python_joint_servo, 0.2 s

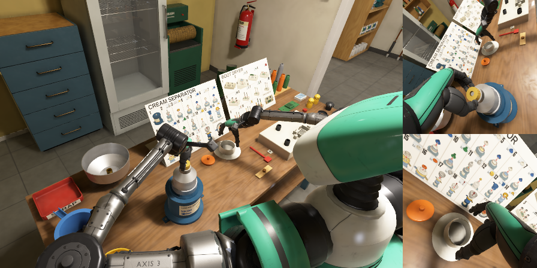R joints 95 25 -105 65 75 -39 30, 696 -94 812, 0 0 -100, 94 34 0, 96, tips 15 -9 124, 24 102 125, 7 102 125, -10 40 66, -22 39 59. L joints 131 82 -113 132 85 -60 24, 452 219 989, -1 1 -100, -88 48 1, 28, tips 15 -26 124, 23 -70 125, 6 -68 125, -10 -40 60, -21 -40 54. Torso joints 219. Camera -80 401 1586, 70 -31 -64, -36 -93 6
right.servo_j([1.653, 0.444, -1.835, 1.130, 1.311, -0.675, 0.530])
right.gripper.move(0.096)
right.move_thumb(0.015, -0.009, 0.124)
right.move_index(0.024, 0.102, 0.125)
right.move_middle(0.007, 0.102, 0.125)
right.move_ring(-0.010, 0.040, 0.066)
right.move_little(-0.022, 0.039, 0.059)
left.servo_j([2.285, 1.437, -1.966, 2.299, 1.476, -1.043, 0.415])
left.gripper.move(0.028)
left.move_thumb(0.015, -0.026, 0.124)
left.move_index(0.023, -0.070, 0.125)
left.move_middle(0.006, -0.068, 0.125)
left.move_ring(-0.010, -0.040, 0.060)
left.move_little(-0.021, -0.040, 0.054)
torso.move(0.219)

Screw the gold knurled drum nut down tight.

right.servo_j([1.651, 0.442, -1.836, 1.128, 1.310, -0.673, 0.530])
right.gripper.move(0.095)
right.move_middle(0.006, 0.103, 0.125)
right.move_little(-0.021, 0.040, 0.058)
left.servo_j([2.265, 1.418, -1.976, 2.143, 1.868, -0.999, -0.283])
left.gripper.move(0.013)
left.move_thumb(0.015, -0.032, 0.123)
left.move_index(0.023, -0.064, 0.124)
left.move_middle(0.006, -0.066, 0.124)
left.move_ring(-0.010, -0.041, 0.058)
left.move_little(-0.021, -0.040, 0.053)
torso.move(0.220)
